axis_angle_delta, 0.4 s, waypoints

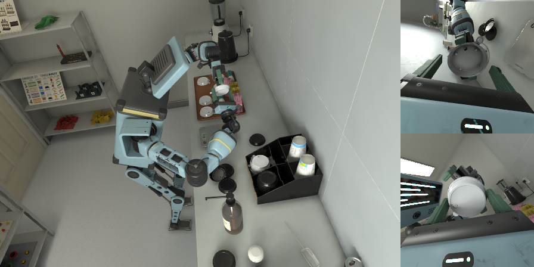R 464 -14 337, -14 85 50, 82 39 -43, 87. L 462 7 349, 12 -86 -50, -7 49 -87, 110. Base. Camera 479 -1173 1165, -10 72 -69, 99 0 -15

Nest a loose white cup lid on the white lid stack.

right position: 2.0 -4.0 -3.3; rotation: -1.00 0.01 0.08 14.8; gripper: 8.6
left position: 0.2 6.0 0.5; rotation: 0.24 0.84 0.49 7.2
